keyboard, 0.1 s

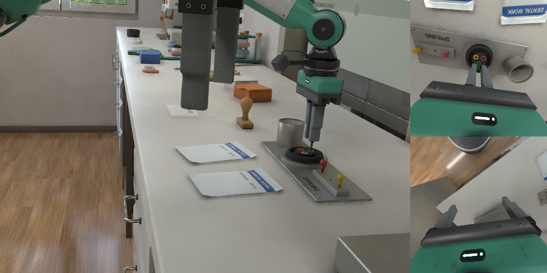R 10 80 419, 0 100 0, 23 0 97, 110. L 231 269 902, 0 100 -1, -18 1 98, 11. Camera 1234, 2 30 95, 100 -6 0

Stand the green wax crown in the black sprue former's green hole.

L> f2 x2
